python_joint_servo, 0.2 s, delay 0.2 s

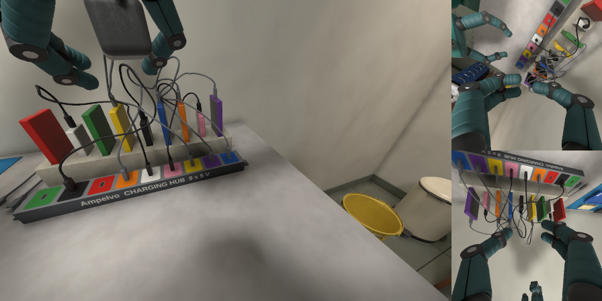R joints 99 30 -76 127 41 -81 -1, 390 117 244, 63 44 -64, -57 82 0, 46, tips 0 -32 145, 12 31 147, -12 32 146. L joints 93 61 -46 90 108 -104 -74, 471 174 365, 1 -27 -96, 64 74 -20, 15, tips 0 17 129, 12 -15 131, -12 -15 131. Torso joints 482. Base. Head 0 33. Camera 197 0 258, 84 0 -54, 0 -100 0
right.servo_j([1.724, 0.532, -1.334, 2.225, 0.711, -1.413, -0.021])
right.gripper.move(0.046)
right.move_thumb(0.000, -0.032, 0.145)
right.move_index(0.012, 0.031, 0.147)
right.move_middle(-0.012, 0.032, 0.146)
left.servo_j([1.617, 1.073, -0.806, 1.570, 1.883, -1.817, -1.294])
left.gripper.move(0.015)
left.move_thumb(0.000, 0.017, 0.129)
left.move_index(0.012, -0.015, 0.131)
left.move_middle(-0.012, -0.015, 0.131)
torso.move(0.482)
base.move(0.000, 0.000, 0.000)
head.move(-0.001, 0.576)

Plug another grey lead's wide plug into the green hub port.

right.servo_j([1.729, 0.532, -1.331, 2.226, 0.713, -1.423, -0.016])
right.gripper.move(0.033)
right.move_thumb(0.000, -0.025, 0.145)
right.move_index(0.012, 0.025, 0.147)
right.move_middle(-0.012, 0.024, 0.146)
left.servo_j([1.590, 1.165, -0.912, 1.537, 1.866, -1.765, -1.307])
left.gripper.move(0.007)
left.move_thumb(0.000, 0.012, 0.127)
left.move_index(0.012, -0.011, 0.129)
left.move_middle(-0.012, -0.011, 0.129)
torso.move(0.481)
head.move(-0.002, 0.575)
